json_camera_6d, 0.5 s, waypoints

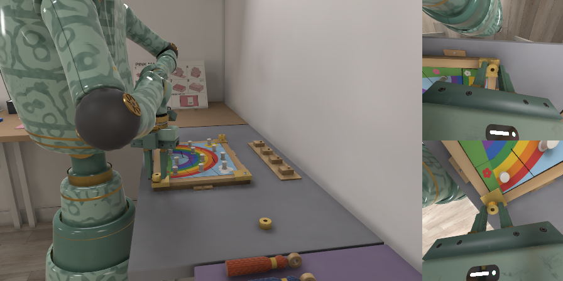R -137 83 799, 0 96 28, 99 4 -14, 25. L -191 -8 1103, 0 96 29, 2 -29 96, 25. Base. Camera 357, -1 -96 -29
{"right": {"position": [-0.137, 0.083, 0.799], "rotation": [0.146, -0.281, 0.948, 0.989, 0.041, -0.140], "gripper": 0.025}, "left": {"position": [-0.191, -0.008, 1.103], "rotation": [-1.000, -0.007, 0.021, 0.022, -0.287, 0.958], "gripper": 0.025}, "base": [0.000, 0.000, 0.000]}

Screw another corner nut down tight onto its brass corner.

{"right": {"position": [-0.138, 0.083, 0.799], "rotation": [0.956, -0.077, 0.282, 0.292, 0.273, -0.917], "gripper": 0.000}, "left": {"position": [-0.189, -0.007, 1.103], "rotation": [-0.407, -0.261, 0.876, 0.913, -0.117, 0.390], "gripper": 0.000}, "base": [0.000, 0.000, 0.000]}
